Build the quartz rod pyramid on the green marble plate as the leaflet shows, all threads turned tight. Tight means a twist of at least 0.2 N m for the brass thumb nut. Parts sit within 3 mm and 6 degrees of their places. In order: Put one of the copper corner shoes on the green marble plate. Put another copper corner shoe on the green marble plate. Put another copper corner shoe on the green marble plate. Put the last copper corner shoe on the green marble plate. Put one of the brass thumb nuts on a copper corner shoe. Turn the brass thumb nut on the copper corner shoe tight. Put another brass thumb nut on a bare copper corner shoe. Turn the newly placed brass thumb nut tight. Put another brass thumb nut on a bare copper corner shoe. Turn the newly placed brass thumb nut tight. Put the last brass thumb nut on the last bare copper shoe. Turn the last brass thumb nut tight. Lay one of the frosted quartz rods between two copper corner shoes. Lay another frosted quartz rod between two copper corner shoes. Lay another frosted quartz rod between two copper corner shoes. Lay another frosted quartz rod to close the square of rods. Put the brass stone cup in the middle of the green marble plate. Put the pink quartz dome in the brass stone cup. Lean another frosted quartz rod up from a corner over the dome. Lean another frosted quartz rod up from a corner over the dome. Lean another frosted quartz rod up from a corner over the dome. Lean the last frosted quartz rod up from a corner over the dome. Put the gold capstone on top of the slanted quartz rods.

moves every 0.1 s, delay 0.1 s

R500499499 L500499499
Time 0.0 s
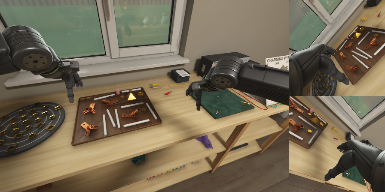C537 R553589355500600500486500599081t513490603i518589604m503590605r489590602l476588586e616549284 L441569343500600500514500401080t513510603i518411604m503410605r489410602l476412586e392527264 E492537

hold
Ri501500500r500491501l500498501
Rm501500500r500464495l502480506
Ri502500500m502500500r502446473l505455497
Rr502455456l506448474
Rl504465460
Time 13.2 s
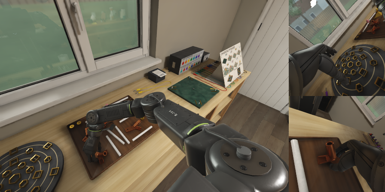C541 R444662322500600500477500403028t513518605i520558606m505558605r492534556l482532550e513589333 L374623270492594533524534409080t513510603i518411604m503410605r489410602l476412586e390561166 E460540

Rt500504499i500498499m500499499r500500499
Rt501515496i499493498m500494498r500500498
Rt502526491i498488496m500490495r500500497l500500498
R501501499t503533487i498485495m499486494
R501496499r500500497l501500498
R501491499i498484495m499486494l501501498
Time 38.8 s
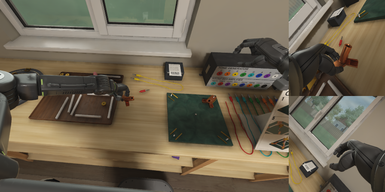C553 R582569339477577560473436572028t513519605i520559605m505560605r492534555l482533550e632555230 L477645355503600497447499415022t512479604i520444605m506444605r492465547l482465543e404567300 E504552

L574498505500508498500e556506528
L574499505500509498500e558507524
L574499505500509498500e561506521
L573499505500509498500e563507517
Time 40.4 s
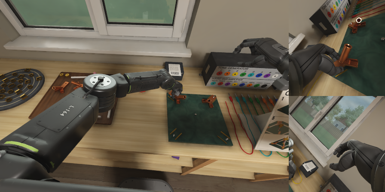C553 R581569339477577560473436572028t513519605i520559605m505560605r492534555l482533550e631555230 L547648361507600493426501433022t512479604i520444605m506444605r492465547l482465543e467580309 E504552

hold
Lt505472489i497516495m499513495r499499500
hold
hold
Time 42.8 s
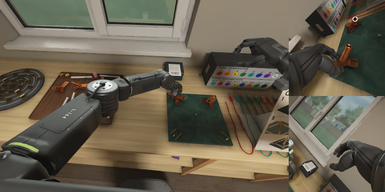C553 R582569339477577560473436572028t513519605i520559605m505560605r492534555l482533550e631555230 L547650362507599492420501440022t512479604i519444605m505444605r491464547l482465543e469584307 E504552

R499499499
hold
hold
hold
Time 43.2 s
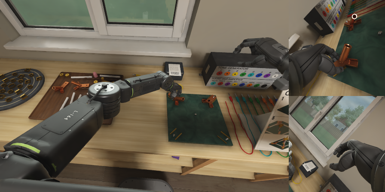C553 R582569339477577560473436572028t513519605i520559605m505560605r492534555l482533550e631555230 L547652362507599492420500440022t512479604i519444605m505444605r491464547l482465543e471585306 E504552

L499500498t502478493i499512496m500509497
Lt500492498i500504499m500503499
L499497498t500501500i500499500m500499500
L500494497t500501500i500498500
L504491492499498500500t500501500i499498500m500498500
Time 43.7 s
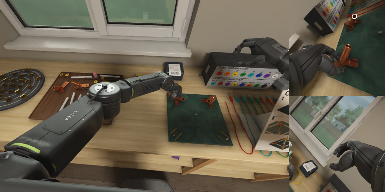C553 R582569339477577560473436572028t513519605i520559605m505560605r492534555l482533550e631555230 L547653362507599492420501440024t512481605i520443605m505444605r491464547l482465543e471585306 E504552

L507490487498497499500t500502500i500498500m500498500
L510491483497495498500i500498500r500500501l500500501e497501501
L511495482497495498500t500501500m500498500l500501503e498504499
L508497486r500502505l501503504
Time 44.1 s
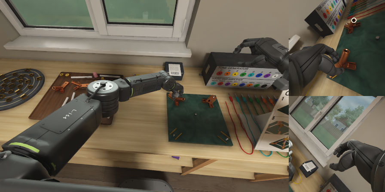C553 R582569339477577560473436572028t513519605i520559605m505560605r492534555l482533550e631555230 L549650359507599491422500438028t512482605i520441606m505441605r491464547l481465543e469584307 E504552

L505498491499497499500t500499500m500499500r500501503l500501503
Lr500502505
Lt500496500i500503500m500502500r500501505l501500504
Lt500491500i500509500m500508500
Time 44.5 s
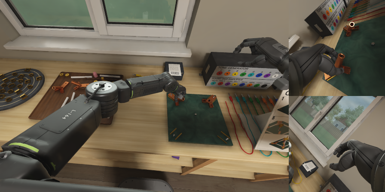C553 R582569339477577560473436572028t513519605i520559605m505560605r492534555l482533550e631555230 L551649356509599489424500435029t512482605i520440606m505440605r491466551l481466547e469585307 E504552

Lt500494500i500505500m500505500l501501503
Lt501494499i500503499m500503499r500500499l501500500
Lt501491497i500504498m500504498r500500497l500500498
Lt501489496i499505498m500505498
Lt501490497l500500498
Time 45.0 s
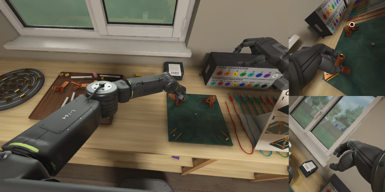C553 R582569339477577560473436572028t513519605i520559605m505560605r492534555l482533550e631555230 L551650356509599489424500435015t513474604i520447605m505445604r491467554l482467549e469585307 E504552

L499499499r500500498l501500498
Lt500492498r500500498
Li500504499m499505499r500500498l501499498
L498499499500501500500r500500498l500500498
L497499498500503500500
L496499498500505500500t501491497i500504499m500505498r500500498l500500498
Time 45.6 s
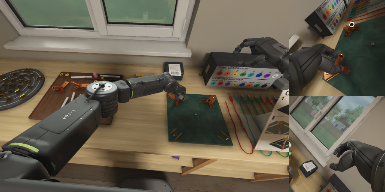C553 R582569339477577560473436572028t513519605i520559605m505560605r492534555l482533550e631555230 L552650356509599489424500435014t513473604i520448605m505446605r492467551l482467545e469585307 E504552

L496499498500506500500
L496499499500506500500
L496499499500505500500t500492498i499505499m500506498r500499499l500499499
Lt500494499i499504499m500505499
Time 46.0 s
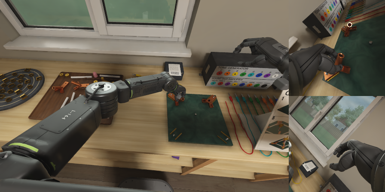C553 R582569339477577560473436572028t513519605i520559605m505560605r492534555l482533550e631555230 L551650356509599489420500440013t513472603i520447605m505445605r492467549l482467544e468585307 E504552

Lt500498500i500502500m500502500
Lt500501500i500500499m500499500r500501501l500501501
Lt500502500i500499500
Lt499503499i500499499m500499499
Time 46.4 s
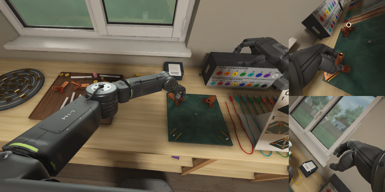C553 R582569339477577560473436572028t513519605i520559605m505560605r492534555l482533550e631555230 L551650356508599489419500441016t514473604i521445605m505444605r492467549l482466544e468585307 E504552

Lt499503500i500498500m500498500
Lt499503500i500498500m500497500
hold
L499498498m500499500
Lt500501500m500501500
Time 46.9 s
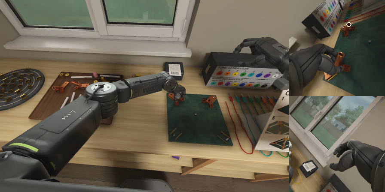C553 R582569339477577560473436572028t513519605i520559605m505560605r492534555l482533550e631555230 L550650356508599489419500441022t513476604i521443605m505440605r492467549l482467544e468585307 E504552

hold
hold
L498492500
L497483500
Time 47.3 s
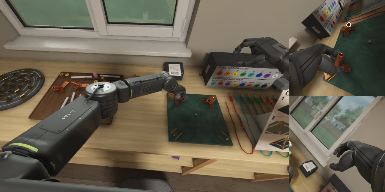C553 R582569339477577560473436572028t513519605i520559605m505560605r492534555l482533550e631555230 L550649356508599488419500441022t513477604i521442605m505441605r492467549l482467544e468585307 E504552

L495470503
L490460506500499500500t500502500i500499500m500498500
L476460517500495501500t500505501i499496500m500496500r500500502l500500502
L461464528500491502500t500506501r500499504l501500503
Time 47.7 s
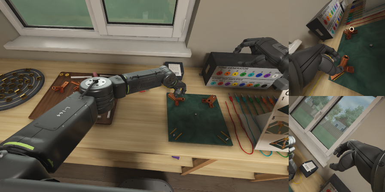C553 R582569339477577560473436572028t513519605i520559605m505560605r492534555l482533550e631555230 L549641357508599489419500441024t513478604i521442605m505441605r492467550l482467544e465582309 E504552

L447472535500487502500l501501503e466481510
L438480538500485502500t500503500l501501502e462482508
L433485537500484502500r500500502l500501502e461486506
L430489534500484503500
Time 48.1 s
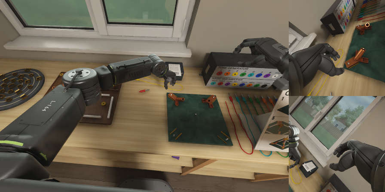C553 R582569339477577560473436572028t513519605i520559605m505560605r492534555l482533550e631555230 L534633368508599490428498431033t513483604i520438605m505437605r492466553l482468548e455576312 E504552

L428491531500484503500r500500502
L427492528500484503500l500499501
L425494526500483503500
L424495522501483503500e459492495
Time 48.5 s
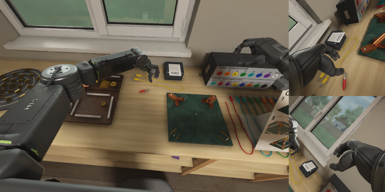C553 R582569339477577560473436572028t513519605i520559605m505560605r492534555l482533550e631555230 L509630379506599491443496418033t513484604i520438605m505437605r492466555l482467549e439573313 E504552

L423496519501483503500l500500501e459492493
L422497516501483502500e459491492
L422498513500484502500
L421498510500484502500
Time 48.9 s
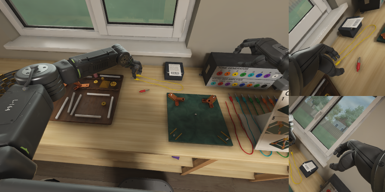C553 R582569339477577560473436572028t513519605i520559605m505560605r492534555l482533550e632555230 L485629385505600493459496409033t513484604i520438605m505437605r492466555l482467550e426570310 E504552

L421498507500484502500
L421499504501483502500
L421500501501483502500
L421500498501483502500e464495480
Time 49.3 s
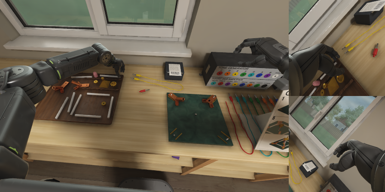C553 R582568339477577560473436572028t513519605i520559605m505560605r492534555l482533550e632555230 L461629387504600494476496403033t513484604i520438605m505437605r492466555l482467550e413569305 E504552

L421501495501483502500e465494479
L421501492501484502500
L422502489501484502500
L422502486501483502500
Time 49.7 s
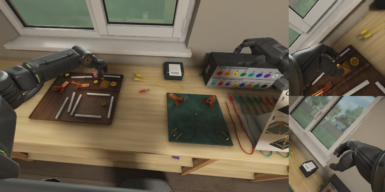C553 R582569339477577560473436572028t513519605i520559605m505560605r492534555l482533550e632555230 L440629386504600496491496400033t513484604i520438605m505437605r492466555l482467550e405568300 E504552

L423502483501483502500
L423503481501483502500
L424503478501483502500e473494471
L425503475501484502500
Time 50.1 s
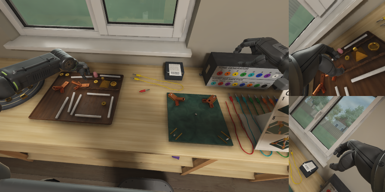C553 R582568339477577560473436572028t513519605i520559605m505560605r492534555l482533550e632555230 L416630381503600497509497400033t513484604i520438605m505437605r492466555l482467550e395568291 E504552

L426504472501484502500
L428505470501484502500
L434505469501485502500
L442505471501486501500
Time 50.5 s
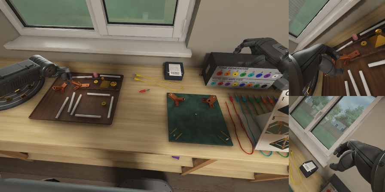C553 R582569340477577560473436572028t513519605i520559605m505560605r492534555l482533550e632555230 L393632373501600499526499404033t513484604i520438605m505437605r492466555l482467550e387566281 E504552

L453505474501489501500
L464505479500491501500
L475505484
L484504489
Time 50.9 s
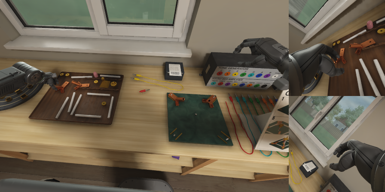C553 R582569340477577560473436572028t513519605i520559605m505560605r492534555l482533550e632555230 L379634366500600500538500407033t513484604i520438605m505437605r492466555l482467550e382566273 E504552

hold
L496501496
hold
hold
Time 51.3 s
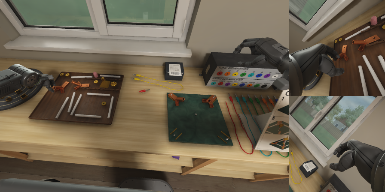C553 R582569340477577560473436572028t513519605i520559605m505560605r492534555l482533550e632555230 L376635364500600499539500408033t513484604i520438605m505437605r492466555l482467550e381566271 E504552

hold
hold
hold
L501499499
L502500499
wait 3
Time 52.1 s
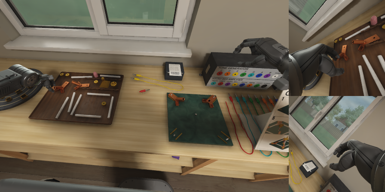C553 R582569340477577560473436572028t513519605i520559605m505560605r492534555l482533550e632555230 L376635364500600499539499408033t513484604i520438605m505437605r492466555l482467550e381566271 E504552

hold
B498504495
B494515481
B488529462
B485539449
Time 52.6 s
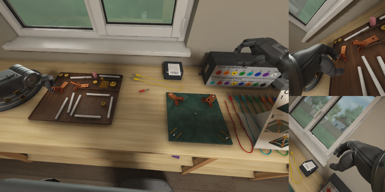C553 R582569339477577560473436572028t513519605i520559605m505560605r492534555l482533550e630555229 L375635364500600499539500408033t513484604i520438605m505437605r492466555l482467550e379566271 E504552

B484540448
B486533457
B492519475
R506503502500500501500 L505498502 B496511486
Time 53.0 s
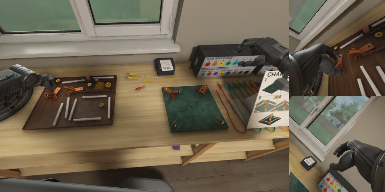C553 R582568340478577560472436572028t513519605i520559605m505560605r492534555l482533550e634556231 L377635364500600500539500408033t513484604i520438605m505437605r492466555l482467550e383566272 E504552

B493514479
B487526461
B482536449
R491494493 B482538449
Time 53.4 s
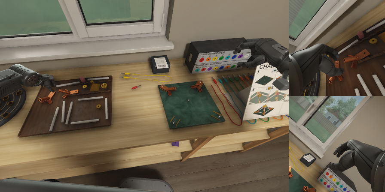C553 R581570339476577560473436572028t513519605i520559605m505560605r492534555l482533550e627555224 L375634363499600499539499408033t513484604i520438605m505437605r492466555l482467550e377565271 E504552

B485531459
B492517477
hold
hold
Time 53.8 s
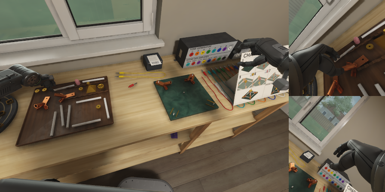C553 R583568340477577560473436571028t513519605i520559605m505560605r492534555l482533550e635556231 L377635365501600500539499408033t513484604i520438605m505437605r492466555l482467550e384566273 E504552

hold
hold
hold
hold
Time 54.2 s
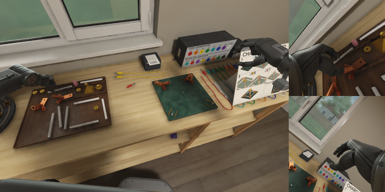C553 R582569339477577560473436572028t513519605i520559605m505560605r492534555l482533550e631555230 L376634364500600499539500408033t513484604i520438605m505437605r492466555l482467550e380566271 E504552

hold
hold
hold
hold
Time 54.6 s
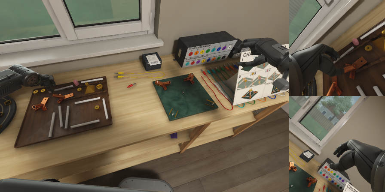C553 R582569340477577560473436572028t513519605i520559605m505560605r492534555l482533550e632555230 L376635364500600499539499408033t513484604i520438605m505437605r492466555l482467550e381566271 E504552

hold
hold
hold
L501503499
